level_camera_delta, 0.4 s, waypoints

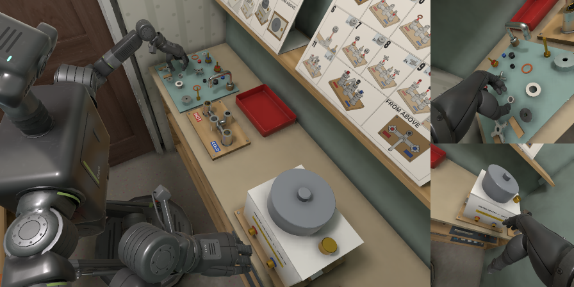R -7 596 116, 0 100 0, 99 0 17, 96, tips 15 -12 123, 21 106 124, 4 106 125, -13 107 122, -28 104 102. L -189 769 966, 0 100 0, -98 0 -18, 30, tips 15 -24 124, 24 -69 125, 6 -69 125, -10 -41 66, -22 -39 59. Base. Camera 834, -2 82 57, 100 2 0

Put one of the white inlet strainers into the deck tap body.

R501501500500500500500t500500500 L500501500500502501499i500500500m500500500r500501500l500500500 B500500500
